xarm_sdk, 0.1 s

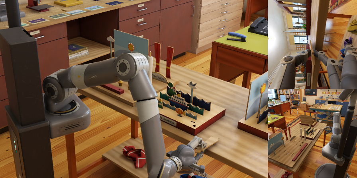R 479 -451 14, 95 29 -12, -12 -3 -99, 0, tips 0 -14 174, 30 110 169, 0 7 177, -30 109 170. Base. Camera -412 -1423 917, 45 77 -44, 86 -50 0
arm.set_servo_cartesian([479.0, -451.5, 14.3, -97.1, 0.1, -73.3])
arm.set_gripper_position(0)
arm.move_thumb(0.0, -13.8, 174.5)
arm.move_index(30.3, 109.7, 168.9)
arm.move_middle(0.0, 7.2, 176.7)
arm.move_ring(-30.3, 109.0, 169.7)
base.move(0.0, 0.0, 0.0)

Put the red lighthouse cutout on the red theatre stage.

arm.set_servo_cartesian([479.8, -451.0, 23.2, -97.0, 0.0, -73.2])
arm.move_thumb(0.0, 14.0, 158.9)
arm.move_index(30.3, 104.7, 171.9)
arm.move_middle(0.0, -34.9, 147.8)
arm.move_ring(-30.3, 108.1, 169.9)
base.move(-0.1, 0.0, 0.0)
